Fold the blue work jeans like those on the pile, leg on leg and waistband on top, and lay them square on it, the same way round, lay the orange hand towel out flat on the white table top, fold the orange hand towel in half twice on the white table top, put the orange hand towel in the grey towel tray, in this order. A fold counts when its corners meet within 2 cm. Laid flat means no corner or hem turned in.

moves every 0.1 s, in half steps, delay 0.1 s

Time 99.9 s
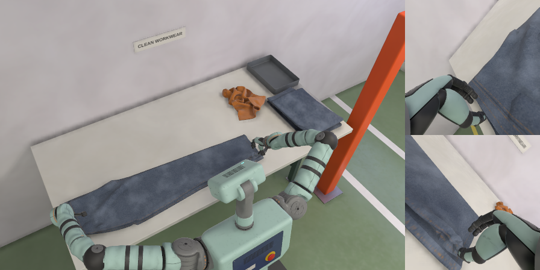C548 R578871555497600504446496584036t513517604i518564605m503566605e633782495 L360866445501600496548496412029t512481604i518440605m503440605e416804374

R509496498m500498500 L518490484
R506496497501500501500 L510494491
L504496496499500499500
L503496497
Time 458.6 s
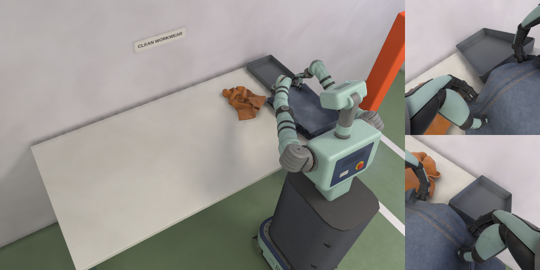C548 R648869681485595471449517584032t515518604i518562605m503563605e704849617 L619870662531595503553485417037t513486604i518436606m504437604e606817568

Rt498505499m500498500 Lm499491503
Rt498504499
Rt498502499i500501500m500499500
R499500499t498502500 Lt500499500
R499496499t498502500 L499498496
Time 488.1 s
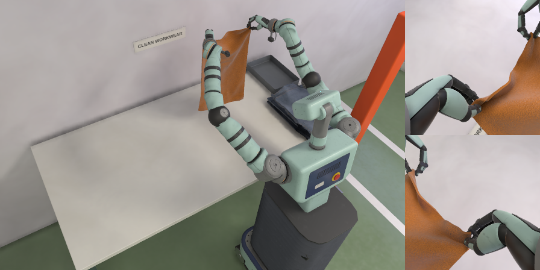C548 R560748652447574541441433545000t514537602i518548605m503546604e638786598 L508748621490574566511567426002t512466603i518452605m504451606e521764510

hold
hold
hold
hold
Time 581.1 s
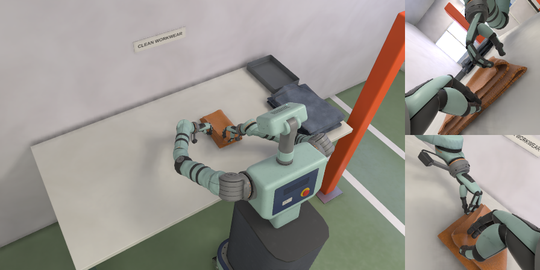C548 R539877578478597495438490578025t513522604i517558605m504560605e633865565 L515882592534591522423541451000t512464605i518457606m504458605e484839502

R502510496506500500500t500502500i500499500m500499500 L501502499t502486495i498511496m500505498
R502510496506500500500t500498500m500499500 L501504499t503480491i498515494m500507497
R501508499t500498500
R501506499 L501500499i499514494m501506497
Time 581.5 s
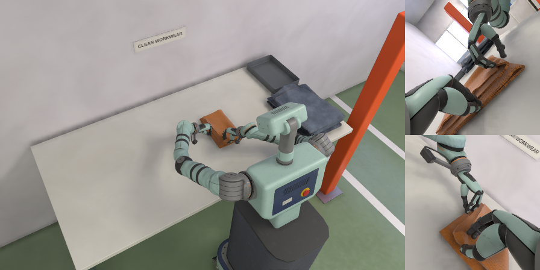C548 R539880578478597499439487578021t513523604i517556605m504558605e634866564 L516884592534591522423541451000t511462604i517460605m503460605e485840502

R501504499501500499500i500501500 Lt505482492
hold
L502498496
hold
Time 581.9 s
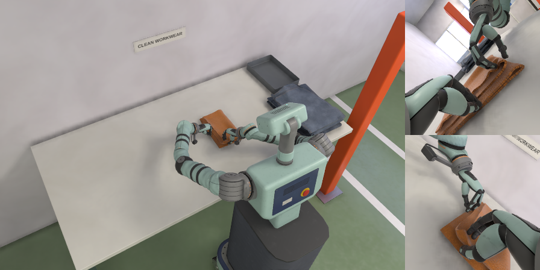C548 R539881578478598500438486578022t513522604i518557605m504557605e634867564 L516884592534591522423541451000t510461604i517461605m503460605e485840502

hold
Rt500501500i500499500m500499500
Rt500503500i500498500 L501498499
Rt500501500i500499500
Rt500503500i500498500m500499500
Rt501509498i500494499m500497499
Rt501513497i500491498m500495499
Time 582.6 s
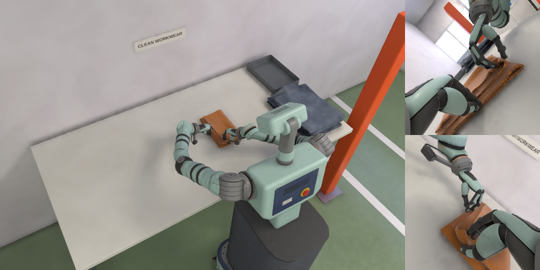C548 R539881578478598500438486578019t513525604i517555605m504557605e634867564 L516884592534591522423541451000t510461604i517461604m503460605e485840502

Rt501512496
R502496496t501510497i500493498m500495499
Rm500496499
R503498497t501510496i499492497m500495498
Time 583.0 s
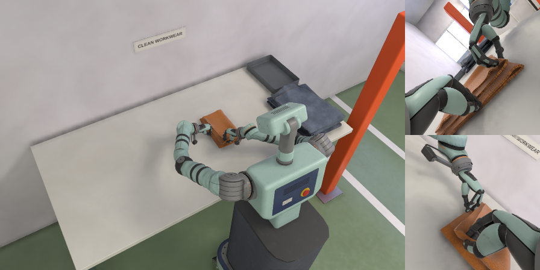C548 R539881577478598500438486578005t514533602i518549604m504552604e634867564 L516884592534591522423541451000t510461604i517461604m503460605e485840502

Rt501511496m500495499
R503498497i499491497
Rt501511496i500491497
Rt501512495m500495498
Ri500490496
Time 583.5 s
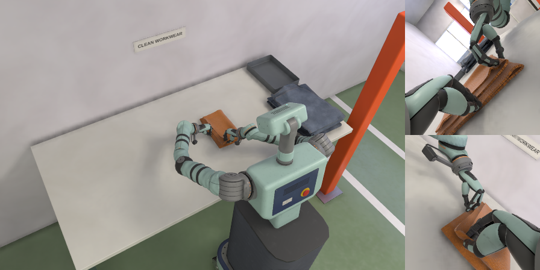C548 R540881577478598500438486578003t514534602i517549604m503550604e634867564 L516884592534591522423541451000t510461604i517461604m503460605e485840502

R502498496
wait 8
R501496499
R501494499
R500492497
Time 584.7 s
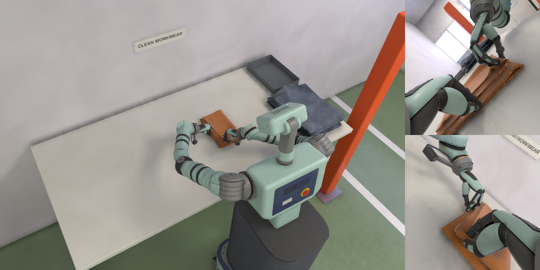C548 R540881577478598500438486578003t514534602i517549604m503550604e634867563 L516884592534591522423541451000t510461604i517461604m503460605e485840502

R499490496
hold
R497496497
R496496496
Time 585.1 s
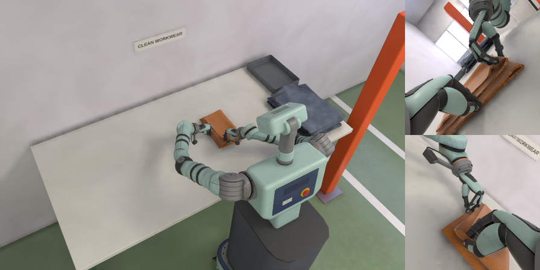C548 R539880577478598500438487578003t514534602i517549604m503550604e633867564 L516884592534591522423541451000t510461604i517461604m503460605e485840502

R496496496
R496498496
R495498494
R495496494
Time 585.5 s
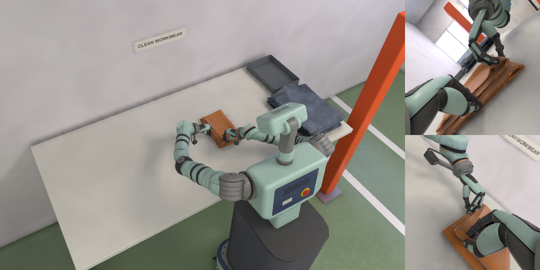C548 R538880576478598500438487578003t514534602i517549604m503550604e632867563 L516884592534591522423541451000t510461604i517461604m503460605e485840502

R495496494
R493498493
R493498493
R493496493
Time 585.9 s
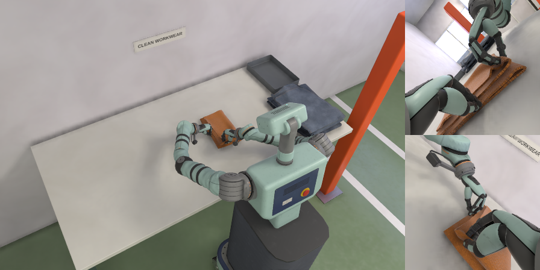C548 R537880575478598500439487578003t514534602i517549604m503550604e630867563 L516884592534591522423541451000t510461604i517461604m503460605e485840502

R495496494
R497498494
R499498496
hold
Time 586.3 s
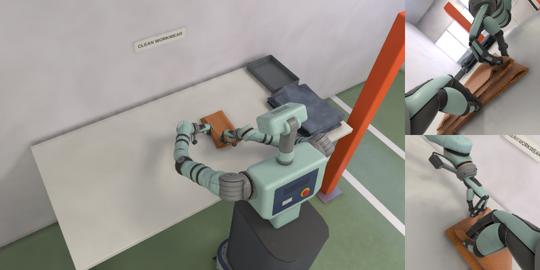C548 R535880574478598500438487578003t514534602i517549604m503550604e629867562 L516884592534591522423541451000t510461604i517461604m503460605e485840502

R500496497
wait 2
L501492499
L500486497500500497500
L500484494
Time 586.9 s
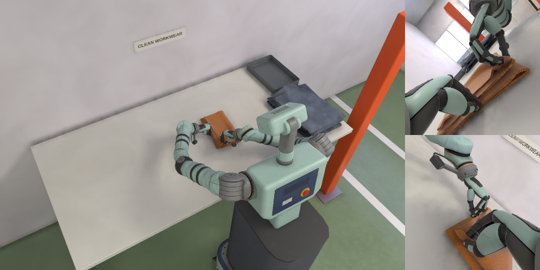C548 R535880573478598500438487578003t514534602i517549604m503550604e629867562 L515884592534591522423541451000t510461604i517461604m503460605e485840502

L498484489503500497500e498508491
L495484477504498496500e491520476
L495488464505498493500
L496494460505498493500
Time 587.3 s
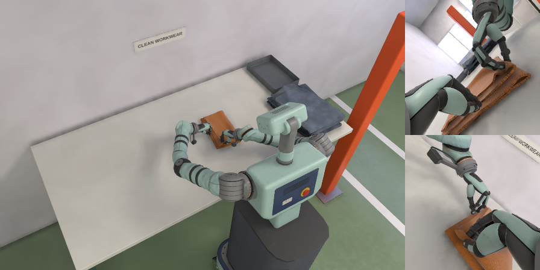C548 R535880574478598500438487578003t514534602i517549604m503550604e629867562 L515881590536590524424543451000t510461604i517461604m503460605e483842498

L499496460505498493500t502500500i500499500m500499499
L503498462503496492500
L505500463503496492500t503498500i500501500m500500499
L506502462503496494500t503489496i499509497m501504498
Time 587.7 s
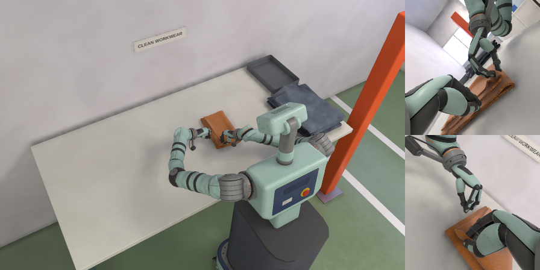C548 R535880573478598500438487578003t514534602i517549604m503550604e629867562 L514880581540587528428549451000t511462604i518458605m503458605e478846488

L509502462503496494500t502494498i499505498m501503499
L510504467505496493500t501500499i500502499m500501500
L514506471505496493500
L515510475503496494500
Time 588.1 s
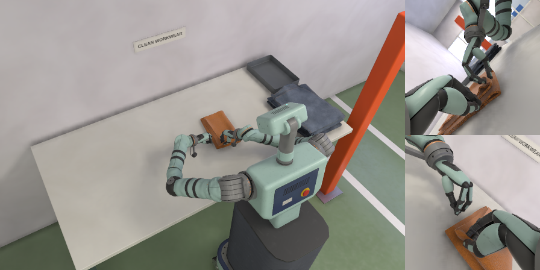C548 R535880573478598500438487578003t514534602i517549604m503550604e629867562 L516881574543584532432554450000t511462604i518457605m503458605e476850478

L515512481t501498499
L513510488501498499500
L509508492503498497500
L506504495
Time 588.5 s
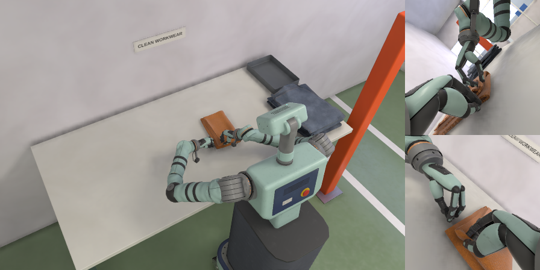C548 R535880573478598500438487578003t514534602i517549604m503550604e629867562 L519884570544583535435556449000t511462603i518458605m503458605e476854473

hold
Li500502500
hold
hold
hold
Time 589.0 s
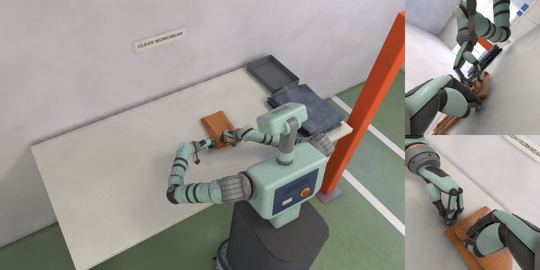C548 R535880573478598500438487578003t514534602i517549604m503550604e629867562 L519885569545582535435557450000t511462603i519457606m503458605e477855472

L503496500t500499499
hold
L506496500
L508496500
L508498500i500501500
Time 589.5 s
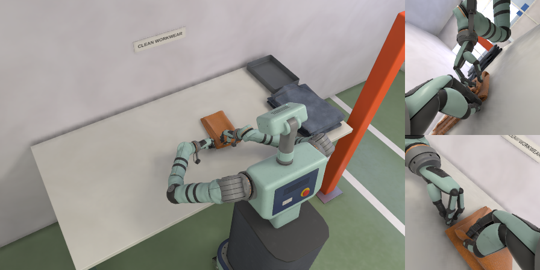C548 R535880573478598500438487578003t514534602i517549604m503550604e629867562 L520885569545582535435557450000t511463603i519458606m503458605e477855472

L508498500
L508498500
L508496500t501491497i499507497m500504498
L507496502t502484494i498512495m501507497
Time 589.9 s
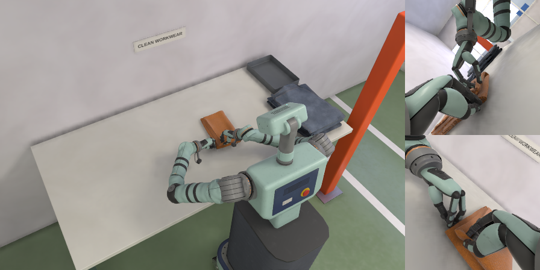C548 R535880573478598500438487578003t514534602i517549604m503550604e629867562 L521885570545582535435557450000t511463603i519458605m503458605e477855473

L507498502t503482493i498512494m501507497
L508498500
L508496500e498494507
L506496500
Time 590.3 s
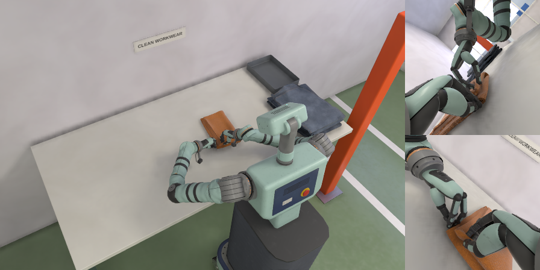C548 R535880573478598500438487578003t514534602i517549604m503550604e629867562 L522885570545582535435557450000t509459602i516463604m502459606e477855474

L504496499i501509496
Lt506484494i501510496
Lm502508496
hold
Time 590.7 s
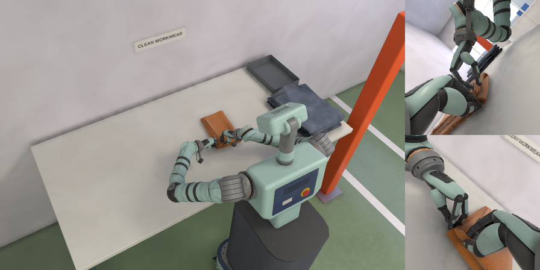C548 R535880573478598500438487578003t514534602i517549604m503550604e629867562 L523885571545582535435557450000t510459603i517463604m502458606e477854474

Li498510495m502509496
Lt504484493
R501498499
R499500499
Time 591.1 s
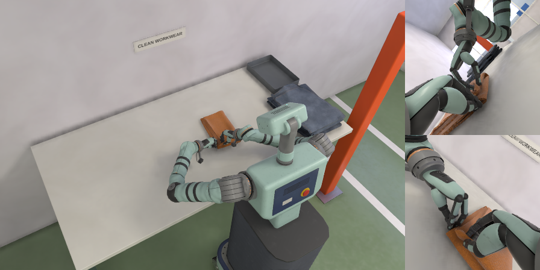C548 R535880573478598500438487578003t514534602i517549604m503550604e629867562 L523885571545582535435557450000t511459603i518463604m504458606e477854474

R499504499 Lm500509495
R500504497i500490497
Rt501512496
Rt501511496i499491497
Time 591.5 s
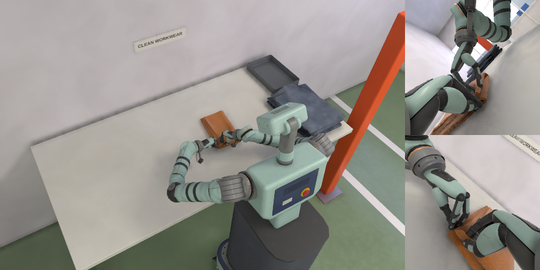C548 R535881573478598500439486578003t514534603i518549605m503550604e629867562 L523885571545582535435557450000t511458603i518463604m503459606e477854474

R503498497t500507498i499494498m500498500
Rt499498500i500500499m500501500
R504498496t499491501i500505500m500505501
Ri500504501m500503501
R504496496t499489501i500508501m501507501
R506494495t500495501i500504501
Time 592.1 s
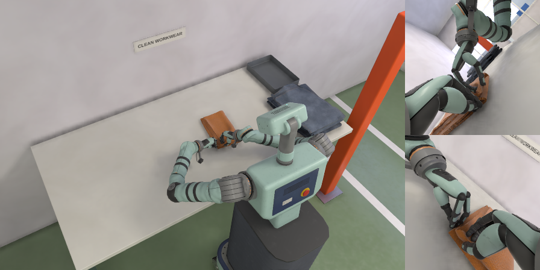C548 R535881573478598500438486578013t513527604i518553605m503553605e629868562 L523885571545582535435557450000t511458603i518463604m503459606e477854474

R506492495t500495501i500505500m501508501
R506490497t500498500i500502500m500506500
R506486500t500497500i500503500
R506484500t500498500i500501500m499500500
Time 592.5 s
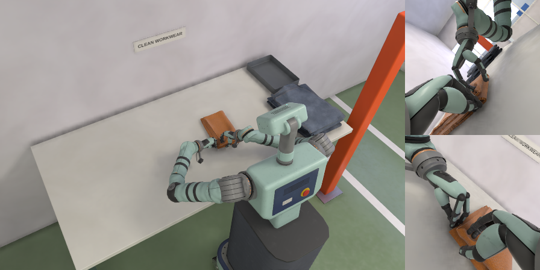C548 R536880572478598500438487578026t512521605i518558606m504560606e629868561 L523885571545582535435557450000t511458603i518463604m503459606e477854474

R507482499t500497500i500503500m499500500
R507480499
R508480500t500497500i500503500m500501500
R507482499
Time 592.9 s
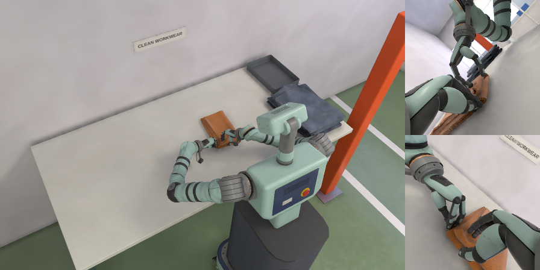C548 R537877572478598500439486578030t512518604i518561606m503561605e629868562 L523885571545582535435557450000t511458603i518463604m503459606e477854474

R504486499
hold
hold
hold
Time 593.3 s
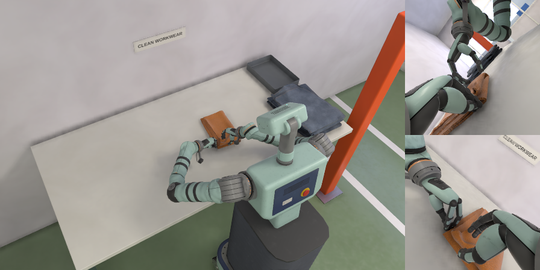C548 R538875572478598500438487578033t512516605i518563606m503562605e629867562 L523885571545582535435557450000t511458603i518463604m503459606e477854474

hold
R504492507501498501500 L501496499
R508488517501496501500m500501500e513484520 L497494497499500501500
R510482529501492501500e519478526 L496492496
R511478539501490501500t501499500i500501500m500501500 L496490496
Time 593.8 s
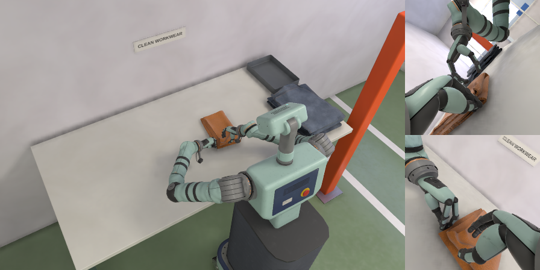C548 R539873575478598500437486576033t512516605i518563606m503562605e630866564 L523885570545582535435557449000t511458603i518463604m503459606e477854474

R505480544501490501500 L496486496499500501500
R495484548501488501500t500499500m500501500 L499484496497498503500
R486488550503488503500t500499500 L501482499498498504500
R481492550504490502500t500499500i500501500m500501500 L504480499497498506500
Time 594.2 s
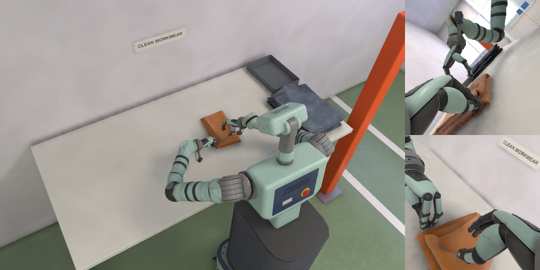C548 R538870586477597499430484570035t513515605i518563606m503563606e633860570 L522882570543584534435555448000t511458603i518463604m503459606e475852473

R478494553504492502500t500499500m500501500 L507476499494498505500
R475494553504492502500t500498500i500501500m500502500 L508474500495498507500t502505501i500495501m501500499
R473494554506490503500 L511476501497498506500
R472494552506490503500i500501500 L510480499496498504500
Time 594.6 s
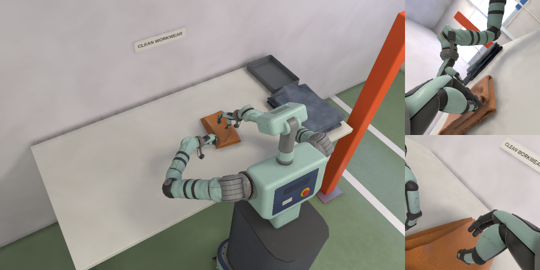C548 R532869598477597500425482564038t513514605i518564606m503565606e631855574 L523878570539586532433550445000t511459603i518461604m503458606e472847474

R472496550507494502500 L510486502494498505500t503496499i499502500m501503498
R471498548508498500500 L511492503495498507500t502500500i500500501m500502499
R467500544509502498500 L513494502495498507500t501501500
R461502538510504496500 L513494502495498507500t501503500i501499500m499502499
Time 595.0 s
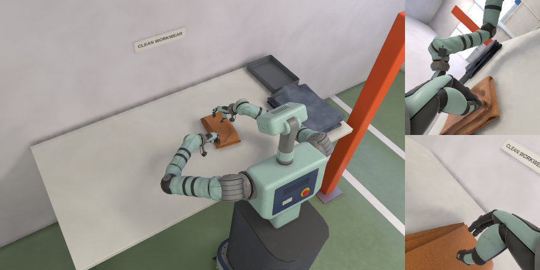C548 R525869610476597504423479560039t513513605i518565606m503566606e625850576 L525876571534589529432545442000t511459603i518460605m503457606e470842477

R456504535511506498500 L514496504496498504500t501504501i501498501m500501500
R452506530511506498500 L517496504496498504500t500503501
R455508525511504498500 L515496505495498507500t500502500i501497501
R462506521510504499500 L514496504497498506500t500503500i501497501
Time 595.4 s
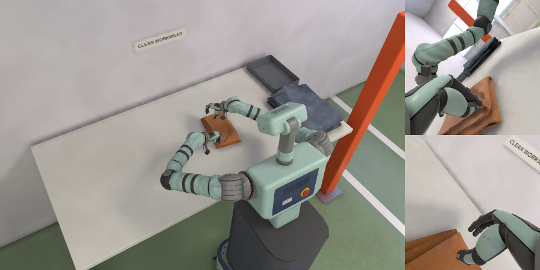C548 R515871618479597511425477561039t513513605i518565606m503566606e613845575 L528876572530592526431540439000t510460603i519460605m503457606e470838480

R471504513507504499500 L513496502497498503500t500503500m500501499
R481502506 L508496500t500502500i501498501
R491500502503500500500 L506496500499500501500t500501500
R499496499503500500500
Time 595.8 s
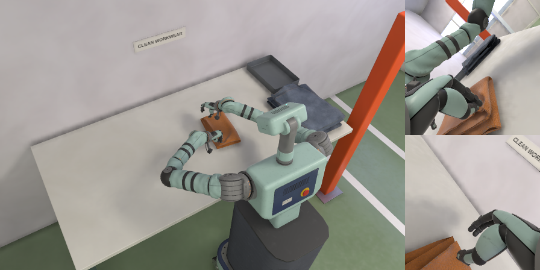C548 R509872622480597516425475562039t513513605i518565606m503566606e605842574 L529876573528593525431538438000t510461602i519461605m503457606e470836482

Lm500501500
Li501498501
hold
R502500496 L501498499
R500502494500498500500 L501500499t499501500
